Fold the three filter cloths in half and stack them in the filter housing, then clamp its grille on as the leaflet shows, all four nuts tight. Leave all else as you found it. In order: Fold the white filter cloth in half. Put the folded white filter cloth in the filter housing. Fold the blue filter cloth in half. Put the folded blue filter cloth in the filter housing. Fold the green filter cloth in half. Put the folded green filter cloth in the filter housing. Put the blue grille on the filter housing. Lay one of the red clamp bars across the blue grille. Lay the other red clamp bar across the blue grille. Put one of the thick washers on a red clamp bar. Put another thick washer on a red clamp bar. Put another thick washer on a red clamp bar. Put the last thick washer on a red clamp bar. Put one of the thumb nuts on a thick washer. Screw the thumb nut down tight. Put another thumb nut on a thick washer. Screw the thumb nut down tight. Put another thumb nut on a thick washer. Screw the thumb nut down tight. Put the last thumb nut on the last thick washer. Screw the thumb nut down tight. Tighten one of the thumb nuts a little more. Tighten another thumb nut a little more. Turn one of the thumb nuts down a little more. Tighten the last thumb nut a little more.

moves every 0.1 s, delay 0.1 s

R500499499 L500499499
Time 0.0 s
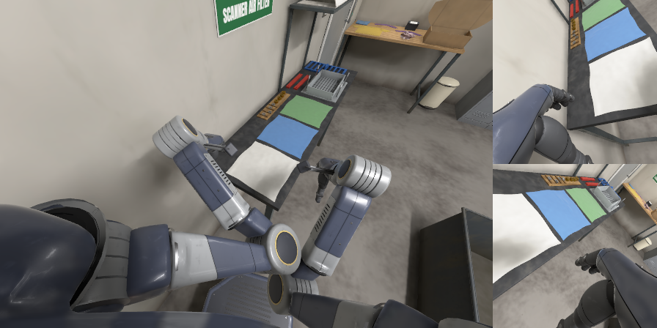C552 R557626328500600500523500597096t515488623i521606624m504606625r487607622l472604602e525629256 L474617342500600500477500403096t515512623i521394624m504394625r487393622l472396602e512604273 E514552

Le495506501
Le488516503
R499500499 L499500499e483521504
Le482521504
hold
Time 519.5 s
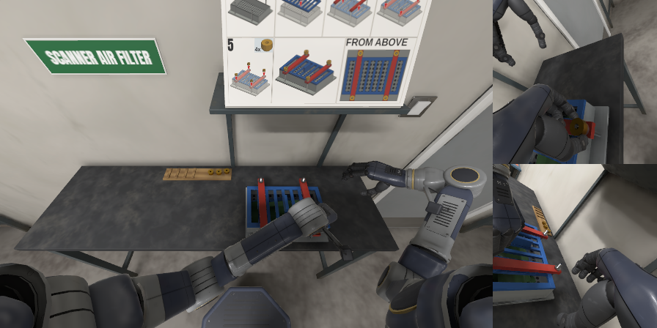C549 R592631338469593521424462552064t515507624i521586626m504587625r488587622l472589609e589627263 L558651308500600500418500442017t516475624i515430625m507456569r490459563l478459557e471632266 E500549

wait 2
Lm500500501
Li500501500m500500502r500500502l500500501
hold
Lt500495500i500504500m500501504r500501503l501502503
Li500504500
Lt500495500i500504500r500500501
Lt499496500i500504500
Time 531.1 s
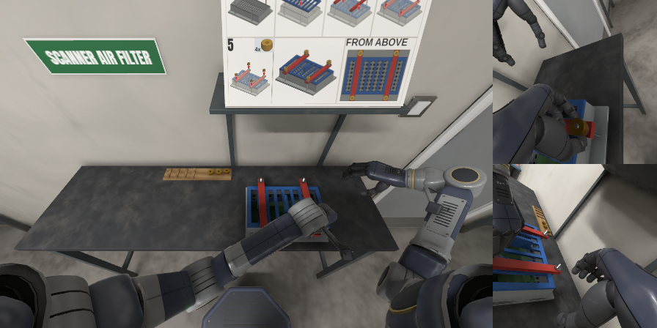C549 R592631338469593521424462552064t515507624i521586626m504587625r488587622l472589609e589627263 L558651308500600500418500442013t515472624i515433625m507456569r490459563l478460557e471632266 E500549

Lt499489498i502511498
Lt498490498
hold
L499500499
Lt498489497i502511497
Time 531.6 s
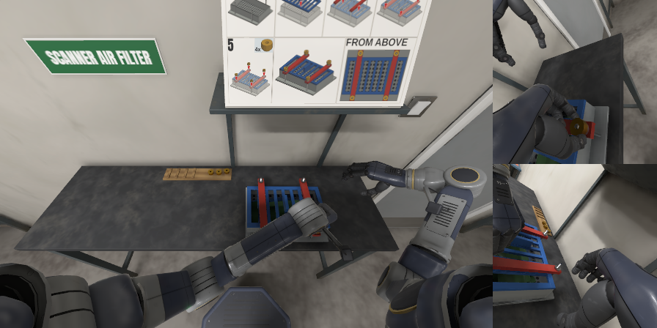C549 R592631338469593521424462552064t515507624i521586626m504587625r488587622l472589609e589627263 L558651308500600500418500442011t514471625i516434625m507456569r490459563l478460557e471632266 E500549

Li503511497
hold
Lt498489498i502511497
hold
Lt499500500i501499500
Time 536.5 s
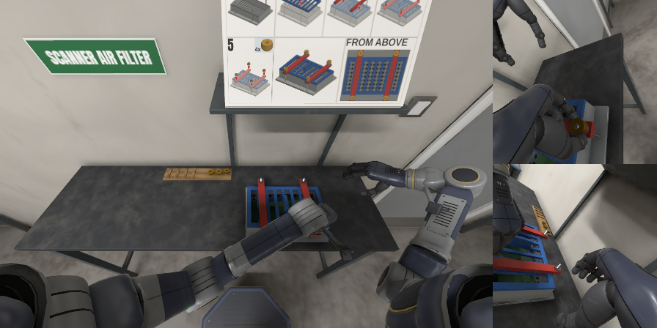C549 R592631338469593521424462552064t515507624i521586626m504587625r488587622l472589609e589627263 L558651308500600500418500442012t515472624i515433625m506457567r491460559l479461554e471632266 E500549

hold
Lm500499498r499499499l500499499
hold
hold
Lm500499499r500498499l500499499
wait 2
Lt501493498i501507498m500500501r500501501l500500501
Lt500502500i500497500m500501502r500501502l500501502
Lt500505500i500495500m500501503r500501503
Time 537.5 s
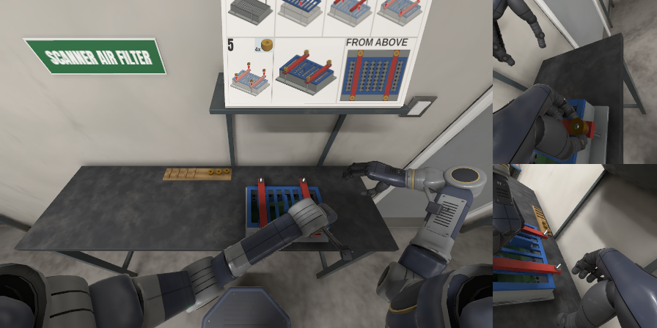C549 R592631338469593521424462552064t515507624i521586626m504587625r488587622l472589609e589627263 L558651308500600500418500442013t515472624i515433625m506455563r490458556l478459551e471632266 E500549

Lm500500503l501501502
Lt501503500i499498500r500500502l501500502
Lt502501500m500500502
Lr500500502l500500501
Lt501496500i500504500m500500502l500500501
Lt500491499i501509499r500501501
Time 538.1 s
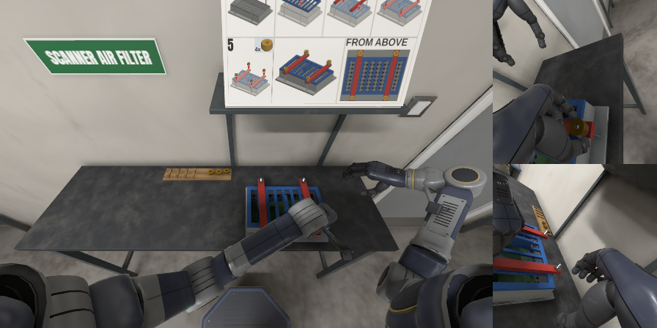C549 R592631338469593521424462552064t515507624i521586626m504587625r488587622l472589609e589627263 L558651308500600500418500442018t517476624i514429625m506456567r490458561l478460555e471632266 E500549

Lt500487498i502513498
Lt498489498i502511498l501500501
Lt497490498m500500501r500500501
Lt496490498i502511498
Lt495489497i504511497
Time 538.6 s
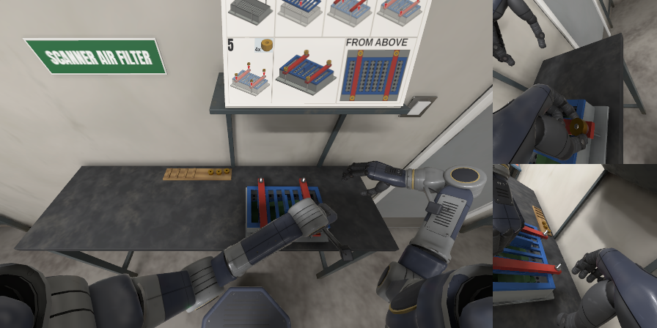C549 R592631338469593521424462552064t515507624i521586626m504587625r488587622l472589609e589627263 L558651308500600500418500442012t515472625i515433625m506456568r490459562l479460556e471632266 E500549

Lt495488498i506512497
Lt495487498i506512497
Lt496486498i504512497
Lt497485498i502513497
Li501513497
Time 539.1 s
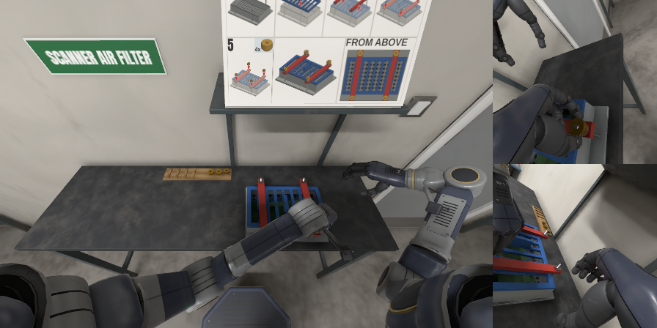C549 R592631338469593521424462552064t515507624i521586626m504587625r488587622l472589609e589627263 L558651308500600500418500442007t505468625i525437625m506456569r490459562l479460556e471632266 E500549

Lt495497500i503503500
Lt495500500i504499500
Lt494502500i504498500
Lt499504500i501496500
Lt507507500i494493500m500500501
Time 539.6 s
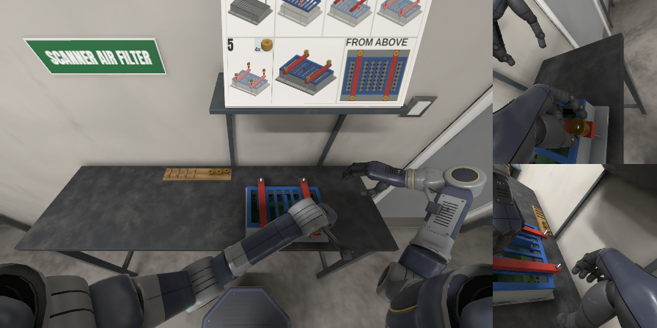C549 R592631338469593521424462552064t515507624i521586626m504587625r488587622l472589609e589627263 L558651308500600500418500442006t497468625i532437625m506456569r490459562l479460556e471632266 E500549

Lt515508500i487492500
Lt517507500i485494500
Lt512502499i490499500
Lt506495499i496506499
Lt501489498i500511498
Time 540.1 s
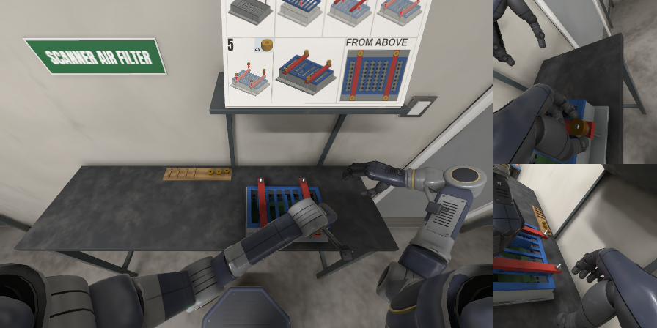C549 R592631338469593521424462552064t515507624i521586626m504587625r488587622l472589609e589627263 L558651308500600500418500442015t517474624i515431625m506456570r490459562l479460556e471632266 E500549

Lt500488498i501512498
Lt497490498
Lt496491498i502510498
Lt495490497i503510497
Lt495489498i505511497
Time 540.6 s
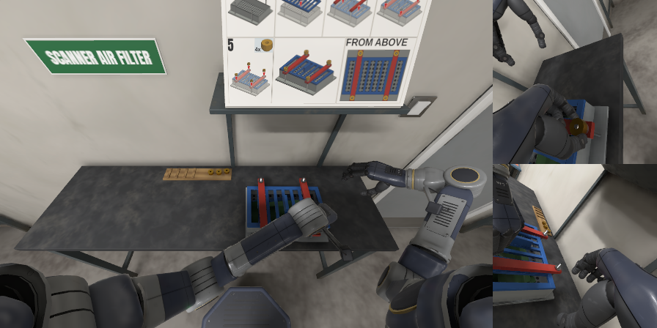C549 R592631338469593521424462552064t515507624i521586626m504587625r488587622l472589609e589627263 L558651308500600500418500442011t514471625i516434625m506456570r490459562l479460556e471632266 E500549

Lt494488498i505511497
Lt494487498i505512497
Lt495486498i504512497
Lt497486498i503513497
Lt499486498
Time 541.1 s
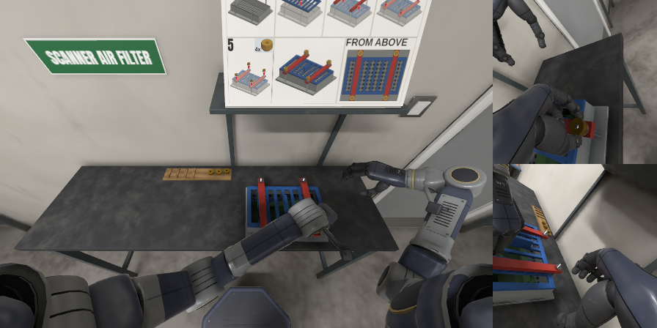C549 R592631338469593521424462552064t515507624i521586626m504587625r488587622l472589609e589627263 L558651308500600500418500442006t505467625i526438625m506456570r490459562l479460556e471632266 E500549

Lt500492499i500507498
Lt497498500i502501500
Lt494502499i504497500
Lt496504499i502496500
Lt503507500i496493500
